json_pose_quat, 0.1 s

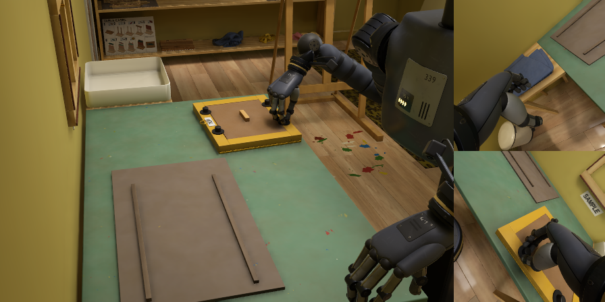R 220 -414 43, 1 -1 -100, 94 35 1, 13, tips 15 32 125, 25 62 126, 6 57 124, -10 43 56, -22 42 51. L 470 391 173, 0 0 -100, -98 17 0, 72, tips 15 -3 125, 21 -90 125, 4 -91 125, -12 -91 122, -28 -93 108. Camera 865 808 688, -31 -82 -48, -93 35 0
{"right": {"position": [0.220, -0.414, 0.043], "rotation": [0.007, 0.572, 0.820, 0.001], "gripper": 0.013, "thumb": [0.015, 0.032, 0.125], "index": [0.025, 0.062, 0.126], "middle": [0.006, 0.057, 0.124], "ring": [-0.010, 0.043, 0.056], "little": [-0.022, 0.042, 0.051]}, "left": {"position": [0.470, 0.391, 0.173], "rotation": [0.002, -0.643, 0.766, -0.001], "gripper": 0.072, "thumb": [0.015, -0.003, 0.125], "index": [0.021, -0.090, 0.125], "middle": [0.004, -0.091, 0.125], "ring": [-0.012, -0.091, 0.122], "little": [-0.028, -0.093, 0.108]}}

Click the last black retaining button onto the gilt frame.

{"right": {"position": [0.220, -0.415, 0.026], "rotation": [0.003, 0.572, 0.820, 0.000], "gripper": 0.000, "thumb": [0.017, 0.050, 0.119], "index": [0.022, 0.051, 0.122], "middle": [0.006, 0.053, 0.122], "ring": [-0.011, 0.043, 0.056], "little": [-0.021, 0.041, 0.051]}, "left": {"position": [0.470, 0.390, 0.173], "thumb": [0.015, -0.004, 0.125], "middle": [0.004, -0.090, 0.125]}}
